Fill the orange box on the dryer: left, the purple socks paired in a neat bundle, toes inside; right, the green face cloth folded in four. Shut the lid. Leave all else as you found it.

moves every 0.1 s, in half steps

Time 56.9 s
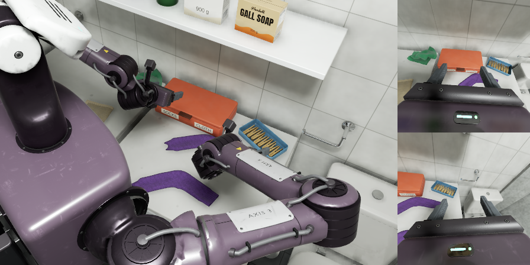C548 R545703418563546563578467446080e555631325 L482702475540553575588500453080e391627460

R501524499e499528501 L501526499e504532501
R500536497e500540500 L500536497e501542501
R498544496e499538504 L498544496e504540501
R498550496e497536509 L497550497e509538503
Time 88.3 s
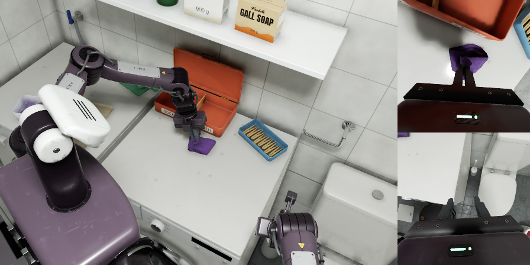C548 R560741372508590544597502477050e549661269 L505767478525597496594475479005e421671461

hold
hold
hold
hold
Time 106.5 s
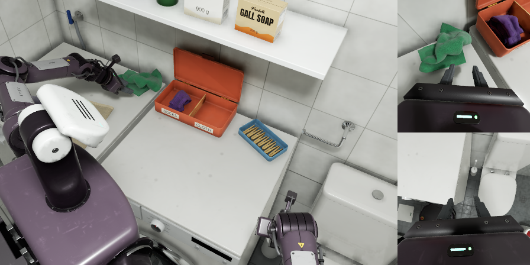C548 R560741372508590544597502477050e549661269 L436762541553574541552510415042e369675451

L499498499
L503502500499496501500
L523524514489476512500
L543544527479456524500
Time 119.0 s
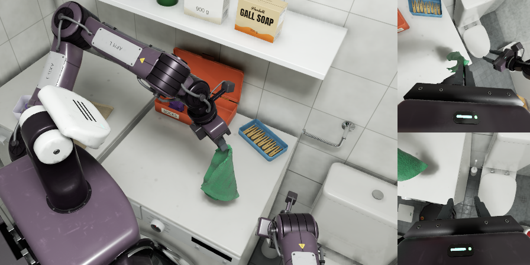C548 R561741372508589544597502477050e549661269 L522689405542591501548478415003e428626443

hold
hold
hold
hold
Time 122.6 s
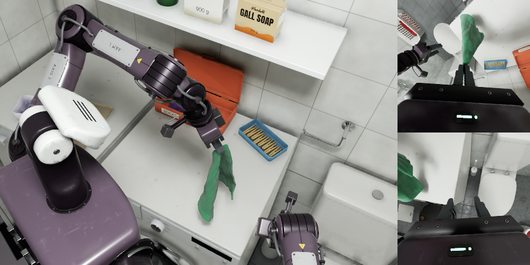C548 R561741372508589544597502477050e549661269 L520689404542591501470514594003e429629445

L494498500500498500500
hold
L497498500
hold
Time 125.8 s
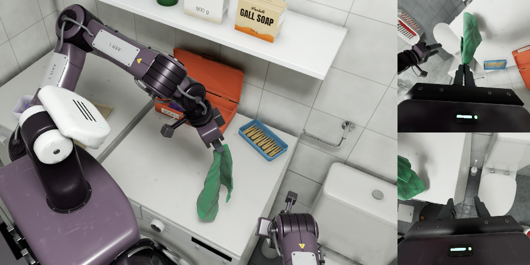C548 R561741372508590544597502477050e549661269 L520689404542591501469513594003e429629445

hold
hold
hold
hold
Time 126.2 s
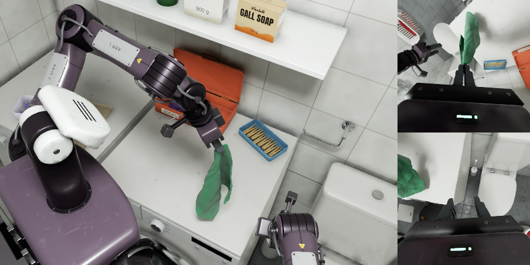C548 R561741372508590544597502477050e549661269 L520689404542591501469513594003e429629445

hold
hold
hold
hold
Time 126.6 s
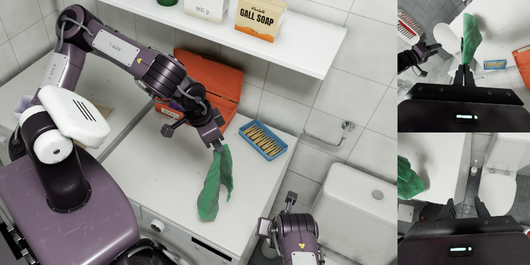C548 R561741372508589544597502477050e549661269 L520689404542591501469513594003e429629445

hold
hold
hold
hold
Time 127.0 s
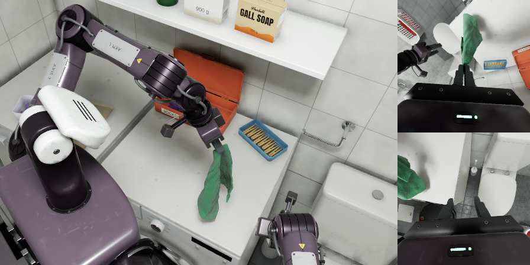C548 R561741372508590544597502477050e549661269 L520689404542591501469513594003e429629445

hold
hold
hold
hold
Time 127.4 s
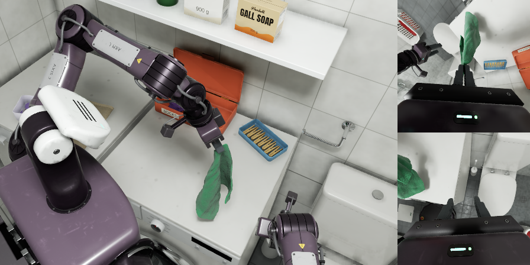C548 R561741372508590544597502477050e549661269 L520689404542591501469513594003e429629445

hold
hold
hold
hold
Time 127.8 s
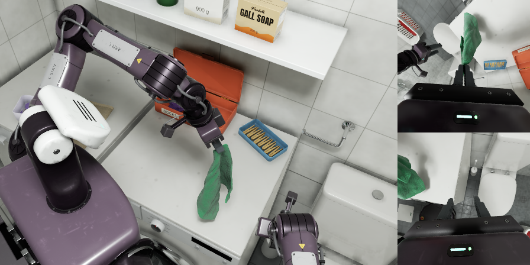C548 R561741372508589544597502477050e549661269 L520689404542591501469513594003e429629445

hold
hold
hold
L452500495e468500511
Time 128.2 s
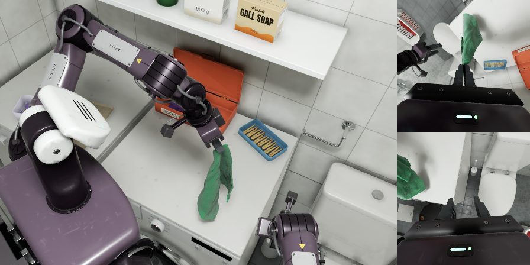C548 R561741372508589544597502477050e549661269 L520689404542591501469513594003e429629445

L412504493e438506524
L418518507499500501500e444520529
L450538529496500504500e464530526
L483556547496500507500
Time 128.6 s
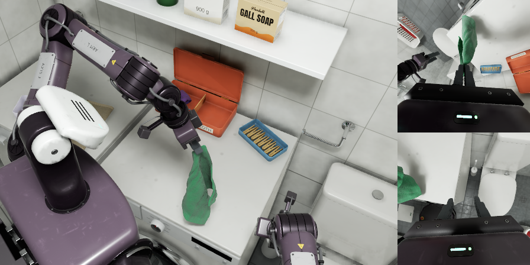C548 R560740372508589544597502477050e549661269 L505694406541591500469514594003e417633450

L503566558497500506500
L510568562497500506500
L507566562496500504500
L504566562497500503500
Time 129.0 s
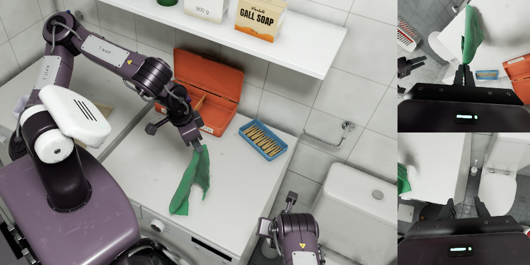C548 R561741372508590544597502477050e549661269 L507709419537593497469515594003e415642455

L503568561499500504500e497532514
L504566562497500506500e502526510
L507566562499502504500
L508564563502510504500
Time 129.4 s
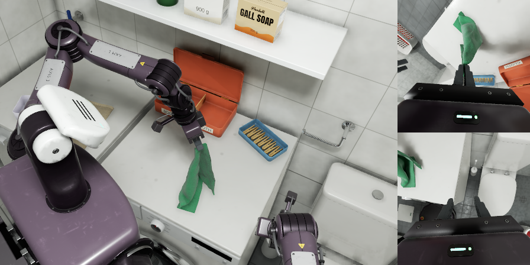C548 R560741372508589544597502477050e549661269 L508724433533594495470515594003e415649458

R493500504499500501486 L508562566503516503500
R472504526493508504500 L507558568506524503500
R447510549489518509500 L507558571509530503500
R436514564487522510500 L507556573509536503500e528514499
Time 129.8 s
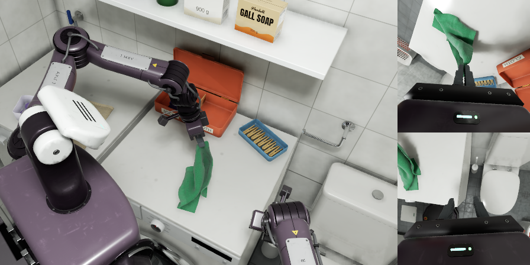C548 R555742377507592539596505471039e553658278 L511737448529595494486511598003e417654459

R435514565487522507500 L507556573507540501500e534510496
R436514561487522507500 L509552572508540500500
R439512555489520509500 L508552569510540501500
R461506532493512504500 L507554568510540501500
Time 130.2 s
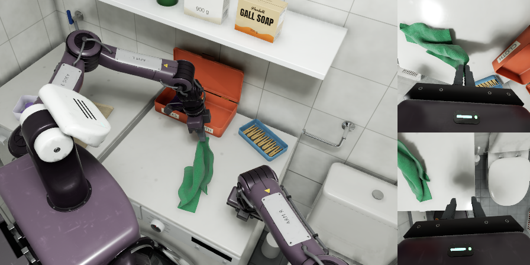C548 R541746391507595529589507455036e556654304 L513750464525596491516505599003e424657459

R486502509 L510554568508540500500
R499498499 L511552569508540500500
R501498496501500501500 L511548563507538501500e561544486
Re499494504 L505528538506524500500e541538486
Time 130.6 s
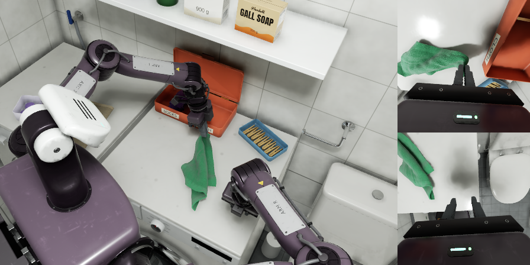C548 R540746392507596528588507453036e556654306 L515762479522597489544501590003e436664457

L500508511
L497496500501502499500
hold
hold
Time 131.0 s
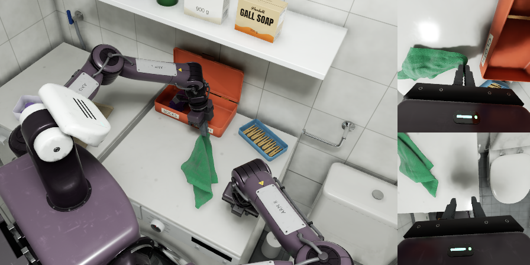C548 R540746393507596528588507454036e556653307 L515763481522597489547500588003e437666456

hold
hold
R500500500 L498500496
hold
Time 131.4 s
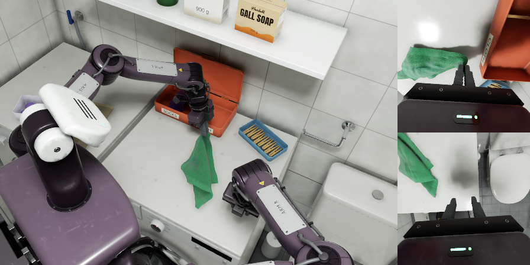C548 R540746393507596528588507454036e556653307 L515763481521597489547500588003e437666456

hold
R499498499
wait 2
R488514538492520509500
R475528578486540517500
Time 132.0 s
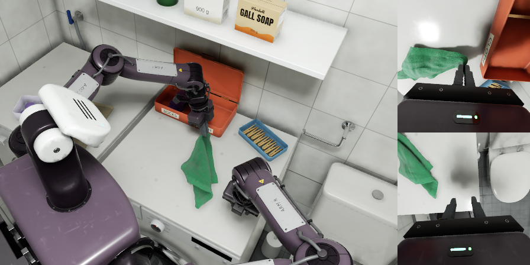C548 R540747393507596527587508452036e555653312 L515763481522597489547500588003e437666456

R465534597482546519500
R465534594482546516500
R465536588485546513500
R468540583489544512500
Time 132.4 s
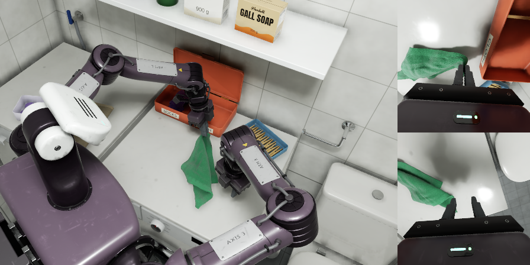C548 R532756417500599511561509421036e547661340 L515764482522597489547500588003e437666456

R470552577495538509500
R476562571500532506500
R480566564503528503500
R484564554504524501500
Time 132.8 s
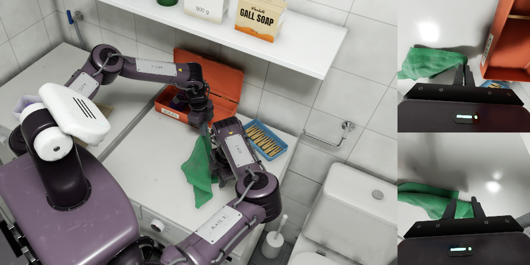C548 R526769433496600508538509408036e535673357 L515763481522597489547500588003e437666456

R494556530503514500500
R502544507503504500464
R503524497 L500498494
R503506494501500499500
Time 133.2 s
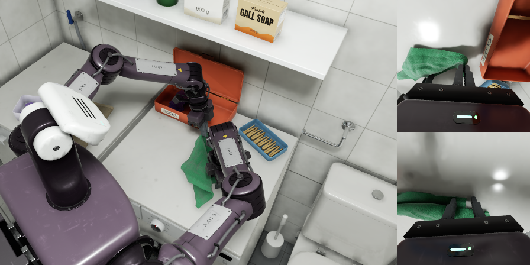C548 R524778438496599510532511406036e530679361 L515763481522597489547500588003e437666456

hold
hold
hold
hold
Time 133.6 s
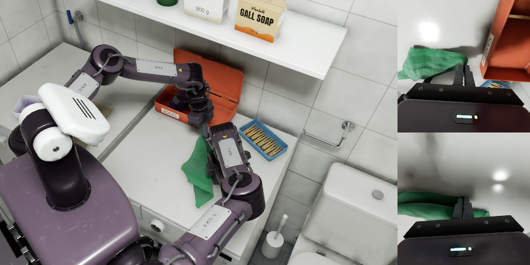C548 R525778438497599510532511406003e530680361 L515763481522597489547500588003e437666456

hold
hold
hold
R497466472494470500500 L478474474494502506500
R492426451489438503500e521434490 L459448447489502512500
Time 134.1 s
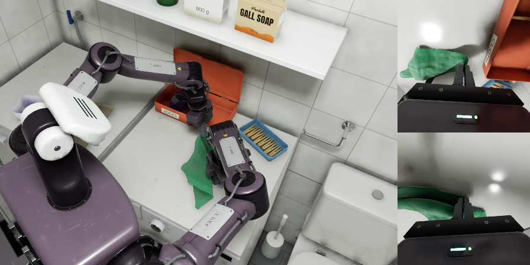C548 R524773435495600507546509411003e531677361 L513760478519597486548503588003e435664457

R492406442489428506500e518418484 L451436436488502513500
R489402439490426507500 L448438433488504513500
R492402442492426509500 L449436435488504513500
R492406442492426511500 L449440435486502514500
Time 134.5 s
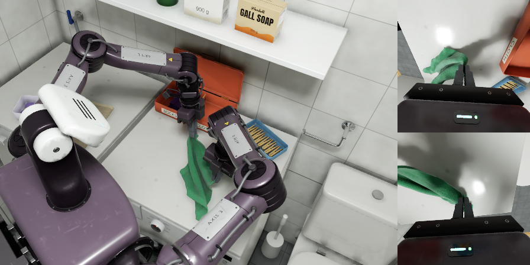C548 R522753423489599496585507447003e535659355 L502747464510597477548515586003e427656458

R490412444492428514500 L449444435486502514500e480470498
R489418442493432516500 L451448433485502513500e480472498
R485432438496438516500 L448454428485502513500
R480448437496444516500 L446462420488502513500
